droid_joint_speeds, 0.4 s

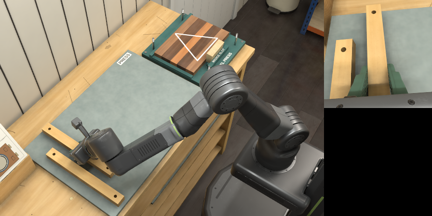R joints -56 47 68 -45 49 81, 585 473 39, 65 0 -76, 0 -100 0, 31. Torso joints 305. Base. Camera -26 854 1175, 34 -48 -81, -82 -58 0

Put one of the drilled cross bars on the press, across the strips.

[0.03, -0.25, -0.08, 0.18, 0.22, -0.31, 0.81, 0.000, 0.000, 0.000, 0.000]
